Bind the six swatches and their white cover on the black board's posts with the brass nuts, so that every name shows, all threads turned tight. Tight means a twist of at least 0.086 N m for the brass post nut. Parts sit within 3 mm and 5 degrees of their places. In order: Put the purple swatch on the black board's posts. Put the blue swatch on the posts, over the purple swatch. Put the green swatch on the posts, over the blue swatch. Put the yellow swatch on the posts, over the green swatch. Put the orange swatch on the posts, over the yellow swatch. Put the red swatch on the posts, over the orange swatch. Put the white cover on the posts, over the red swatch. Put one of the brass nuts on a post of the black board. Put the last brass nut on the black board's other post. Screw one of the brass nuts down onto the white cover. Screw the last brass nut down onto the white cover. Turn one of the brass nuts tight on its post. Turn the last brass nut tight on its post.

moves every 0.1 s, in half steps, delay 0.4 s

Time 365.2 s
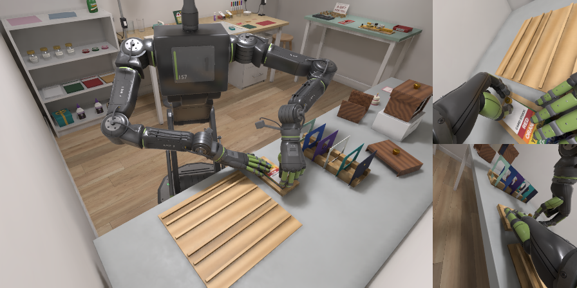C540 R530680423523597501597477505030t556604575i527644597m504653601r482646597l461621588e420631428 L562662400500600500497500600021t515472625i523435625m506436625r490460566l478461559e607604486

Rr500499500
Rm500492509r500499501 L499500502
L500502500
Rm500491510 L501504498501482498500
Rr501499502 L498502499501444498500
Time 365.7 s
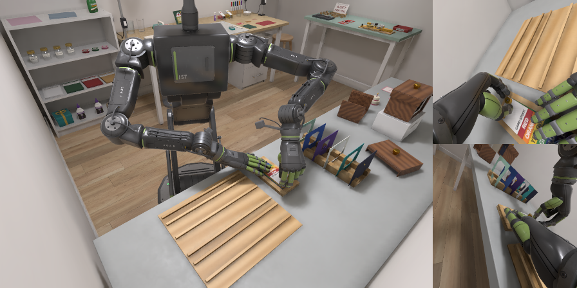C540 R529680423524597501597476505030t556604575i527644597m504654602r482645597l461621588e420631428 L562662400500600500497500600021t515472625i523435625m506436625r490460566l478461559e607604486

Rm499491508 L497500501500414500500
Rm499491509 L499496502498402499500e464520439
Rm499492508r500499500l500499500 L499496502499400497500
Rm499493507r500500499 L497496501500400496500
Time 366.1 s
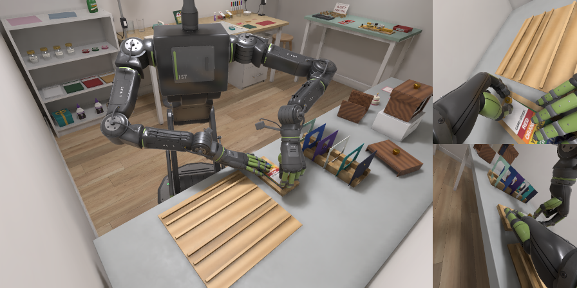C540 R529680423524597501597476505030t556604575i527644597m504654602r482645597l461621588e420631428 L563663400500600500496500600021t515472625i523435625m506436625r490460566l478461559e606605486

Rm499493506l500502497 L497498501501398498500e439522426
Rm499493505l499504495 L496498503501400498500e440506432
Rm499494504 L498496504501418498500e452488444
Rm500495504 L498496504501458498500
